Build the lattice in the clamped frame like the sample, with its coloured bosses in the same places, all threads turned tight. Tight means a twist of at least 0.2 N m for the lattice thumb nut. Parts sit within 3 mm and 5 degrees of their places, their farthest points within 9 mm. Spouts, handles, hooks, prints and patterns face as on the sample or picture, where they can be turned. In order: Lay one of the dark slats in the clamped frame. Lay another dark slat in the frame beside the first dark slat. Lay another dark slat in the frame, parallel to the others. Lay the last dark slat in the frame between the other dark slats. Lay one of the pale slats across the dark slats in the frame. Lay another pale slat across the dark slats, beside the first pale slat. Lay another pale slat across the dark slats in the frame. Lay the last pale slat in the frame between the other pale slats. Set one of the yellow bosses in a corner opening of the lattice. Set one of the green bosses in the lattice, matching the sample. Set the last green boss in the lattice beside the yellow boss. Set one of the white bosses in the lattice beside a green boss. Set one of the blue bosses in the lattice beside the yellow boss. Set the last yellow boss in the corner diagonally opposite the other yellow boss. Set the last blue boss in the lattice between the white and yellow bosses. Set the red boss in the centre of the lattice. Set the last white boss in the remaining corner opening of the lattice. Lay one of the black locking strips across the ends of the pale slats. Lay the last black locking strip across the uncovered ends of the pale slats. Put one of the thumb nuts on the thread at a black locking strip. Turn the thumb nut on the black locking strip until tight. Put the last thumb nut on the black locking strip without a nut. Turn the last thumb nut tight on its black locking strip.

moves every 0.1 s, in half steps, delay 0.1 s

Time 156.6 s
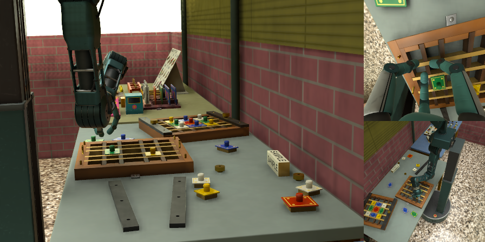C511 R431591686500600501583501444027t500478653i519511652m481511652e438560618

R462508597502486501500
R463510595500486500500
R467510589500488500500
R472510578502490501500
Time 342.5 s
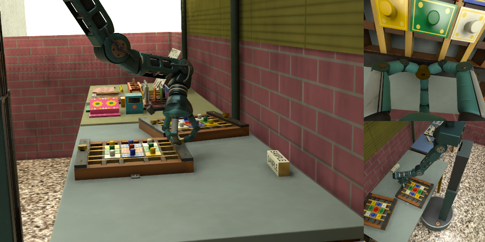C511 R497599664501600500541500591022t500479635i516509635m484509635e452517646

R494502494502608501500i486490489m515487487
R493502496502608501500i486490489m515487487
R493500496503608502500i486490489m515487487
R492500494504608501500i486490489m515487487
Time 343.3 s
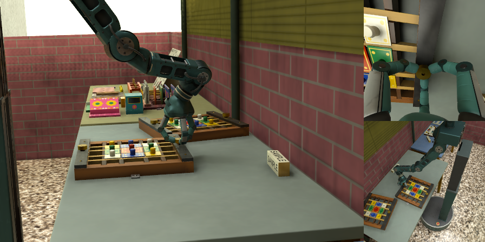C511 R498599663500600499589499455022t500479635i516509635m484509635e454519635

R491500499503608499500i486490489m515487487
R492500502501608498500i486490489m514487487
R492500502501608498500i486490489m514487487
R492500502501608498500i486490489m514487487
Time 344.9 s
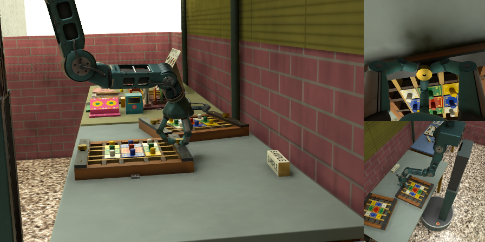C511 R497600663500600499461499408032t500473635i520512635m481511635e429530626

R503498499500398500500t500501500i502501500m497502500
R503498499500398500500t500501501i502501501m497502501
R502500501500396500500
R502500501500396500500i501501501
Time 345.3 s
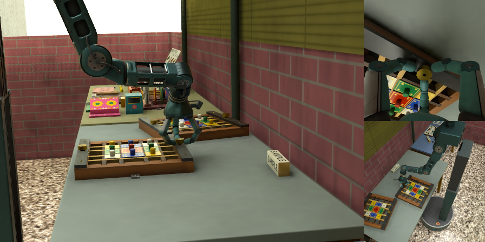C511 R497600663501600499537499407035t500473636i522513635m478513636e442526629

R500500500500396500500
R500500500499396502500
R502498501499398502500
R502498501500400500500
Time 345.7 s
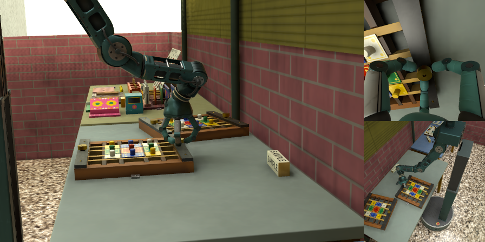C511 R497600663501600500592499460036t500473636i523513636m477513636e455519635

R500500500500398500500
R499500502499396502500
R499498502499396502500
R499500502500398500500
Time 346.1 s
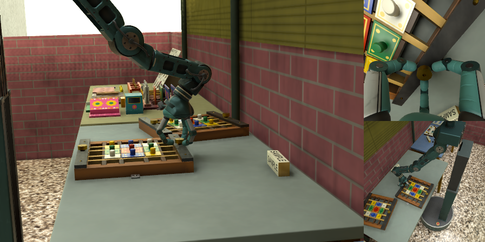C511 R497599663500600500593500536036t500473636i523513636m477513636e460513643

R499500502500398500500
R500500500498398499500
R500500500498398499500
R498500499500398500500
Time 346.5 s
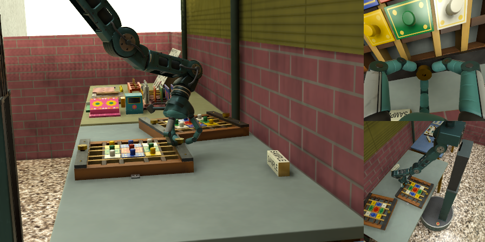C511 R497600663500600500541500591036t500473636i523513636m477513636e453517646

R500500500500396500500
R500500500500396500500
R497500501500398500500
R498500499499400497500t500501500
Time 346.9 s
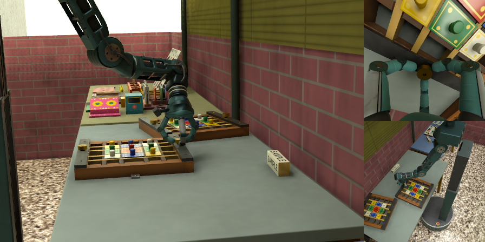C511 R497600663499600500465499594036t500473636i523513636m477513636e441524641

R498500499499398497500t500507500i495497500m505497500
R498500499500398500500t500510500i491495500m509495500
R498500499500412500500t500503498i496497498m505497498
R500500500501432498500t500506495i491495493m509495493
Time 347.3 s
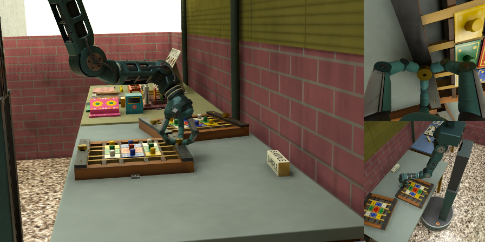C511 R497599663499600500411500546025t500479637i518510637m482510637e430529633

R500502500501458498500t500510492i487492489m513492489
R500500500t500508495i490494493m511494492
R500498500500498500500t500506497i491495495m509495494
R500496500500500500500
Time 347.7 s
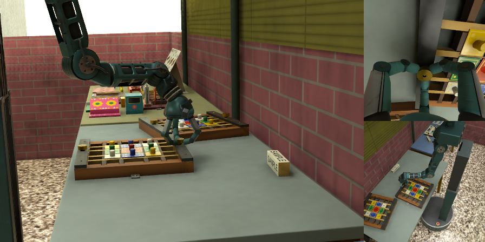C511 R497600663500600500404500529024t500480635i517510635m483510635e427529631

hold
Rt500506496i491495494
R499498502
R499498502500506500500
R500498500500526500500
R499498502500550500500t500508495i490494492m511493492
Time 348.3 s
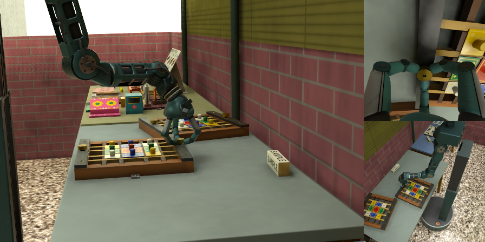C511 R497600663500600500406500533024t500480635i517510635m483510635e428529631

R499498502500578500500t500506496i491495494m509494494
R499498502502598501500t500507496i491494494m510494493
R499498502500608500500t500508495i489493493m511493492
R499498502499612502500t500510494i487492491m513492490
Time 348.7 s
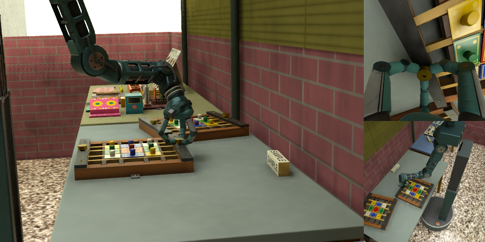C511 R497600663500600501442499582023t500480635i517510634m483510635e437525639

R501498503499612502500i487492490m514491489
R502498501499610502500
R502498501502610501500m514491490
R502498501502610501500
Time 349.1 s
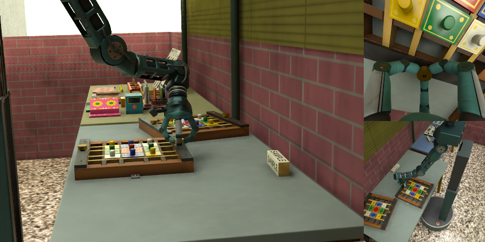C511 R497600663501600500521500598023t500480635i517510634m483510634e451518646

R502496501502610501500
R502496501502612501500
R502498501502612501500
R502498501502610501500
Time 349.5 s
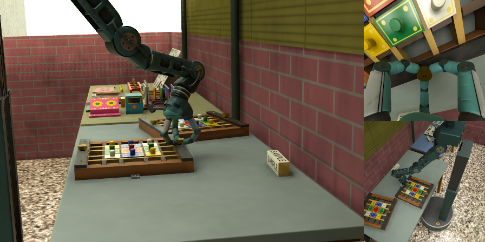C511 R497600663501600500587499550023t500480635i517510634m483510635e459514644

R503496499502610501500
R503496499502612501500
R503498499503612499500
R501498498503612499500
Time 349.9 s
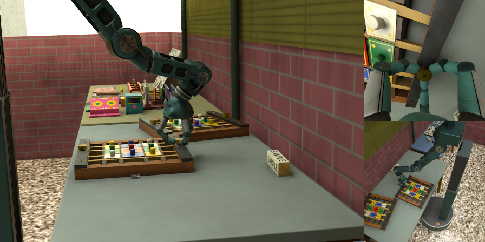C511 R497600663500600499595500470023t500480635i517510634m483510635e455518636

R501496498503610499500i488492491m513491489
R501496498501610498500i487492491m513491489
R501498498501610498500i487492491m513491489
R501496498502612497500i487492491m513491490
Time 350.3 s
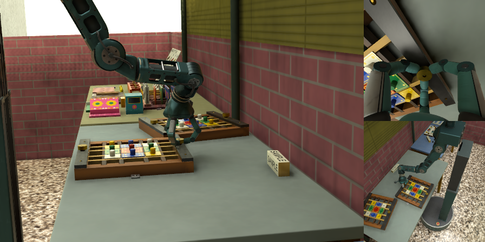C511 R497600663499600499542499409023t500480635i517510634m483510635e442526629

R499496497502612497500i488492491m513491490
R498496499501610498500i488492491m513491490
R498496499501604498500i487492490m513491489
R498496499501598498500t500509495i489493492m512492491
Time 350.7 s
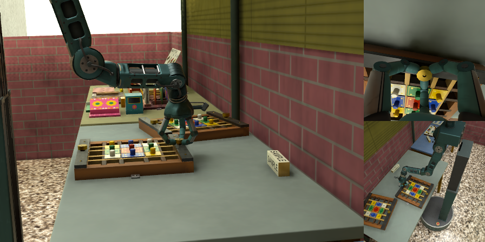C511 R497600663499600499462499408023t500480635i517510634m483510635e428530626

R498496499499582497500t500504498i495497497m505496497
R498496499499562497500t500499500i500500501m500500501
R498496499499520497500t500499500i501500500m499500500
R498498499499474497500t500498499i501501499m499501499
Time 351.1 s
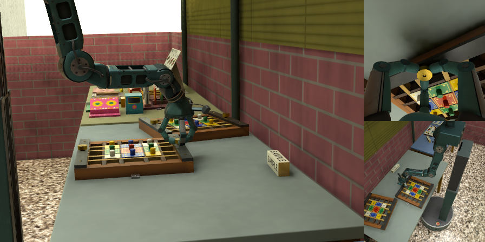C511 R497600663499600500420499440026t500479636i518510636m482510636e424530625

R498500499500436500500t500498499i501501499m498501499
R501500498500414500500t500497499i502501499m497502499
R503500499500402500500i502501500
R503500499500396500500
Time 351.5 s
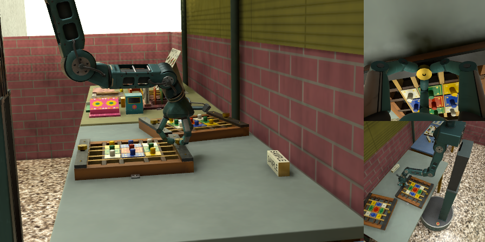C511 R497600663499600499460499409031t500476635i520511635m480512635e430529626

R502500501500392500500
R502500501500390500500t500499501i501501501m499500501
R502500501500390500500i502501501
R501500498500390500500t500499501
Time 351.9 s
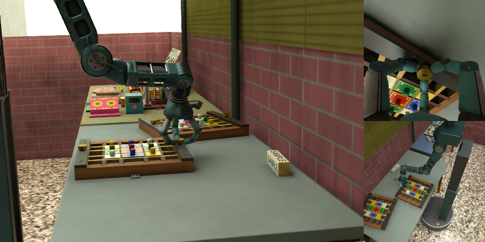C511 R497600663501600499539499408034t500474635i521512635m478513635e444525630

R500500500499390502500t500500501m499500501
R500498500499390502500t500500501i501501501
R502498501500390500500
R501500503500392500500
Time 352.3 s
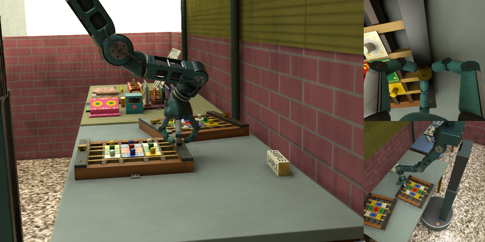C511 R497600663501600500595499467036t500474636i523513636m477513636e457517637

R499500502499390502500
R499498502499388502500
R499498502500390500500
R500500500500392500500
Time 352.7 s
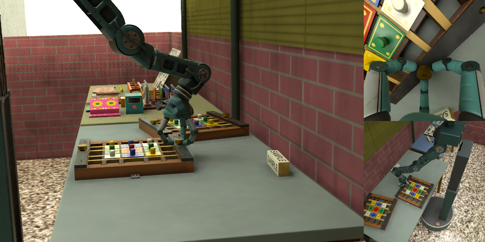C511 R497599663500600500588500548036t500474636i523513636m477513636e459513645

R500500500498392499500
R500500500499390497500
R497500501500390500500
R497500501500390500500
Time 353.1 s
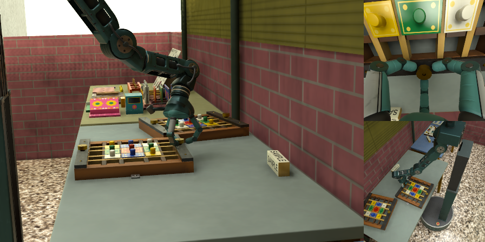C511 R497600663500600501524499597036t500474636i523513636m477513636e449519645

R500500500498390499500
R498500499498390499500
R498500499500392500500t500506500i495497500m505497500
R498500499501392498500t500510500i491495500m509495500
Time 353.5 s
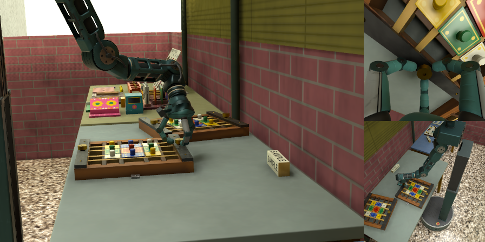C511 R497599663499600500444500583036t500474636i523513636m477513636e435526638

R499500497501402498500t500503499i495497498m504497498
R498500499501424498500t500506495i490494493m509495493
R500502500500452500500t500510491i485491487m515491487
R501500498500480500500t500512492i485491488m516491488
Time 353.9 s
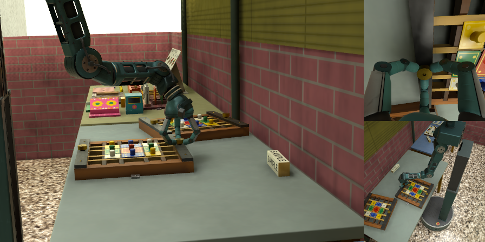C511 R497600663500600500405500532024t500479635i517510635m482510635e428529631

Rm514492490
Ri486492490
hold
R503498499500514500500
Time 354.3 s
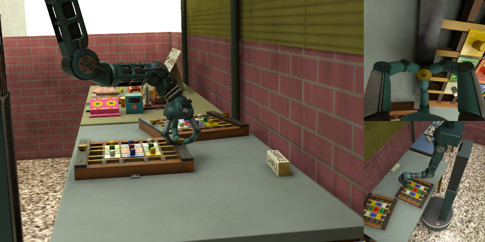C511 R497600663500600500404500527023t500480635i517510635m483510634e427529630

R503498499500536500500
R500498500502564501500
R500498500502592501500
R500498500500608500500
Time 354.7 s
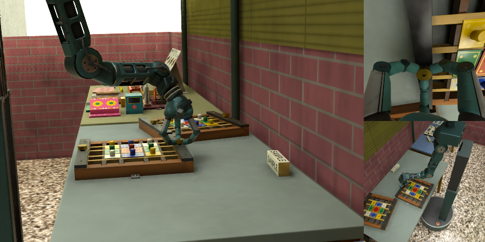C511 R497600663500600501419500558023t500480635i517510635m483510634e433528635

R501498498499610502500
R501498498499610502500
R501498498500610500500
R500498500500610500500
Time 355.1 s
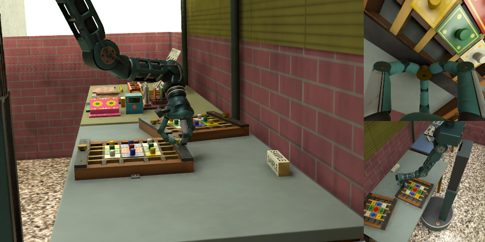C511 R497600663500600500488500599023t500480635i517510635m483510634e446521644

R500498500502610501500
R500498500502610501500
R500498500500610500500
R500498500500610500500
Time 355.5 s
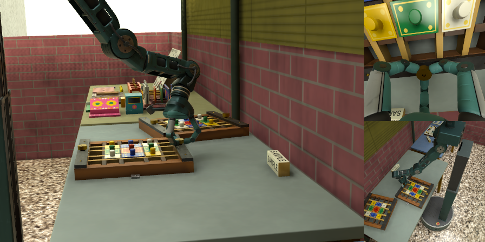C511 R497600663501600500566499575023t500480635i517510635m483510634e458514646

R498498499502610501500
R500498500502610501500
R500498500500610500500
R500498500501608498500m513491491
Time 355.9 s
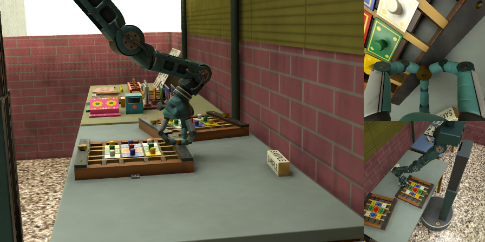C511 R497600663500600499600500501023t500480635i517510635m483510634e459515639

R500498500501608498500m513491491
R500498500503610499500m513491491
R500498500502610501500m513491490
R500498500500610500500i487491490m513491490
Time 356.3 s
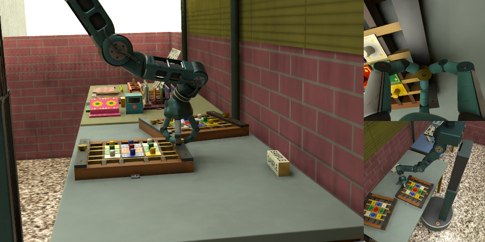C511 R497600663500600500569500427023t500480635i517510635m483510634e448523631

R499498502500612500500i487491490m513491490
R499496502501610498500i487491490m513491490
R500496500501610498500i487491490m513490490
R502498501500606500500i487491490m513490491
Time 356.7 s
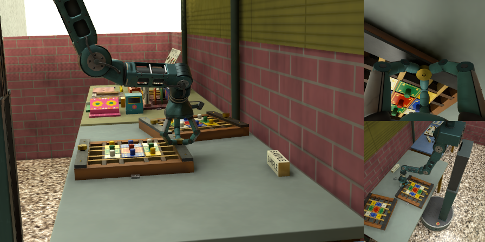C511 R497600663499600500492500400023t500480635i517510635m483510634e432529626

R500498500498600499500i487491490m513490491
R500496500499592497500t500507495i491494494m509493494
R502498501501576498500t500502499i498498499m502498499
R502498501501548498500t500499500i501500500m500500499
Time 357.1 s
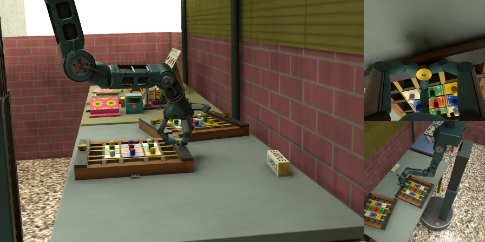C511 R497600663500600500428499430023t500479635i517510635m483510635e424530625

R502498501500500500500t500499500m499500500
R500498500499458502500t500498499i501501499m499501499
R500500500499428502500t500498499i501501499m499501499
R500500500500410500500t500496500i502501499m497502499
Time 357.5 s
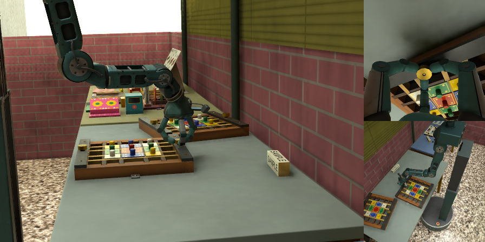C511 R497599663500600499434499425028t500477635i519511636m481511635e426530625

R500502500500400500500t500497500i502501499m498501500
R502500501500392500500i502501500
R502500501502390501500t500499501i502501501m499501501
R503500499502390501500
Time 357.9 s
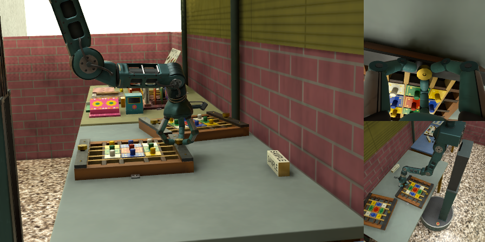C511 R497599663501600499506499400033t500474635i521512635m479512635e438527628

R501500498499390502500i502501501m498501501
R500500500497390501500i501501501m499501501
R500500500500390500500
R500500500500390500500
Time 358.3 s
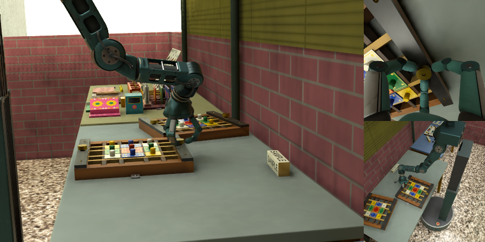C511 R497600663501600500578499437036t500474636i523513636m478513636e452520633

R500498500499390502500
R499498502499392502500
R501500503500392500500
R501500503500390500500
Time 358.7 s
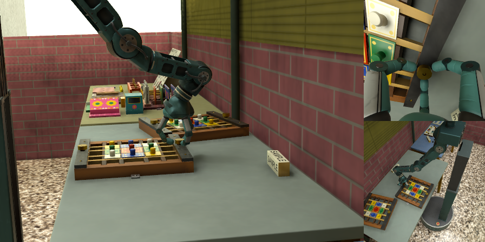C511 R497600663500600500599500514036t500474636i523513636m477513636e460514642

R499498502498390499500
R499498502498392499500
R497500501500392500500
R498500499500390500500
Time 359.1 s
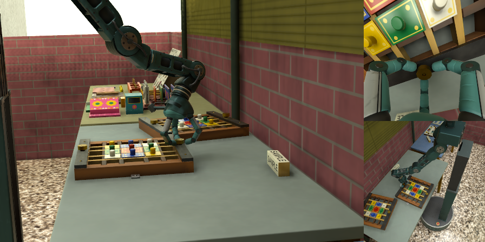C511 R497599663500600501556499583036t500474636i523513636m477513636e454516646

R500500500498390499500
R500500500498390499500
R498502499500390500500
R498500499500390500500t500503500i498499500m501499500
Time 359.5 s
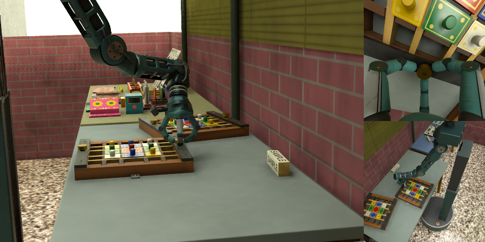C511 R497599663500600500477499597036t500474636i523513636m477513636e441524641

R498500499499390497500t500508500i493496500m506496500
R498500499501392498500t500501500i499499500m501499500
R498500499500412500500t500504498i493496496m507496496
R500500500501438498500t500508495i488493491m512493492
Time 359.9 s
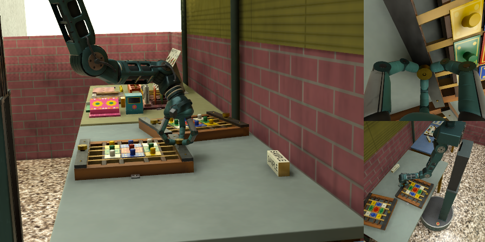C511 R497599663499600500414499550029t500477636i520511636m481511636e430529633

R500502500501466498500t500514492i483490487m517490488
Rt500511493i486492490m514492490
R500500500500498500500t500507496i490494494m510494494
hold
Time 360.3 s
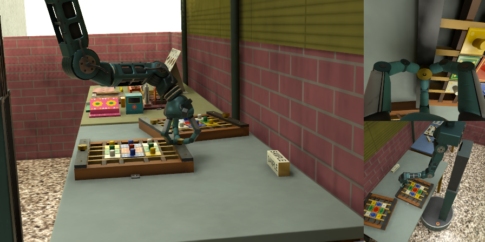C511 R497600663500600500405500530024t500480635i517510634m483510634e427529631

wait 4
R498502499
hold
Rt500508495i489494493m511494493
Rt500509494i487493491m513493491
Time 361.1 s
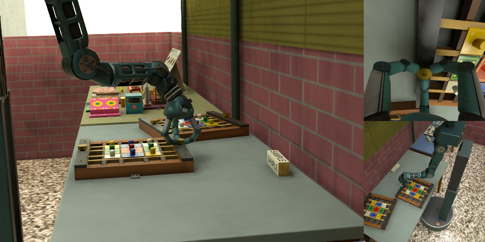C511 R497600663500600501405500530024t500480635i517510635m483510634e427529631

Rt500511493i485492490m515492490
R498502499500510500500i485491489m515491489
R498502499500530500500
R498502499499554502500
R498502499499580502500
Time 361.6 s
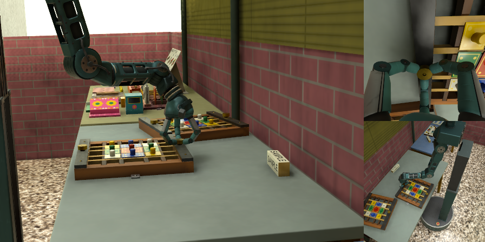C511 R497600663500600501414499550023t500480635i517510634m482510634e430528633

R497502501497596501500
R497502501497602501500
R497502501499602502500
R497502501499602502500
